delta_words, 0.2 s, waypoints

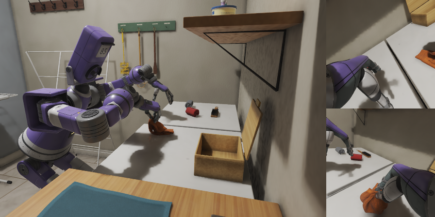R -53 342 1048, 9 90 42, 97 -17 15, 0, tips 14 37 124, 22 50 126, 3 49 124, -13 47 122. L -10 313 1272, 0 100 0, -99 0 15, 96, tips 15 9 124, 21 -101 126, 4 -103 126, -13 -104 121. Base. Camera 435, 0 27 96, 100 1 0

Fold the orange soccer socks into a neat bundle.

R right 7 down 6 tipnear 2 tipleft 7t507544473i495471484m502488493r500501500 L right 0 close 1t500500501i500498500m500500500r500500500 B500500500
